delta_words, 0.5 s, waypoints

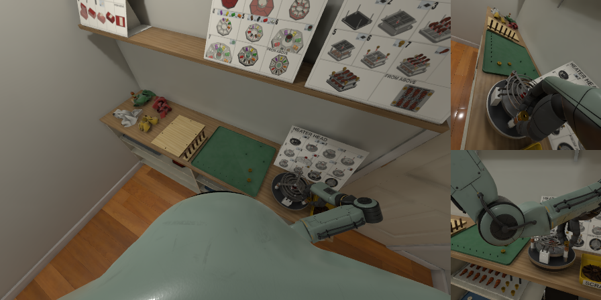R 442 796 229, 0 100 0, -39 0 92, 21, tips 19 34 149, 31 73 150, 9 74 150, -13 48 79. Base. Camera 1807, 0 83 56, 100 0 0

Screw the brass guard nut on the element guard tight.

R near 1 cw 25 close 20t502515497i499494498m499494497r500500496 B500500500
